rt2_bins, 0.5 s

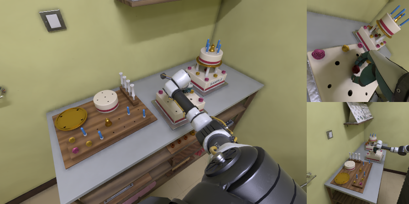R 460 -632 112, 0 0 -100, 38 -93 0, 38, tips 15 19 124, 24 72 125, 6 73 125, -10 41 61, -22 40 55. Base. Head -41 44. Camera 53 -60 717, 54 -47 -70, -66 -76 0

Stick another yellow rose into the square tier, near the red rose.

0 133 145 179 128 128 142 154 128 129 128 128 129 128 128 129 128 128 128 130 128 127 130 128 128 128 128 128
